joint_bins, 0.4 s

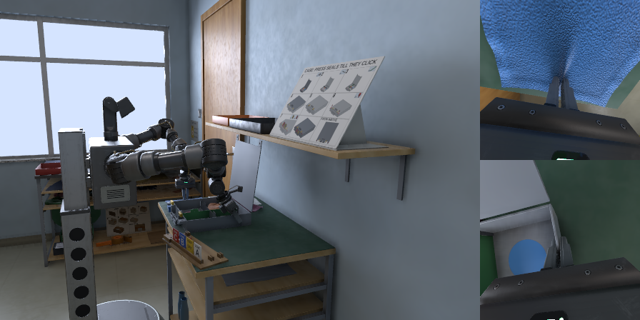R joints 106 34 -123 115 -57 -29 -12, 584 -251 817, 53 -2 -85, -3 -100 0, 4. L joints 110 31 -127 119 -60 3 -101, 457 243 798, 0 0 -100, -100 6 0, 6. Torso joints 617. Base. Camera -53 -1699 1381, 40 90 -17, 91 -40 1

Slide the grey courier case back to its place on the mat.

127 130 129 123 131 130 121 0 128 128 128 128 128 128 128 18 128 128 128 128
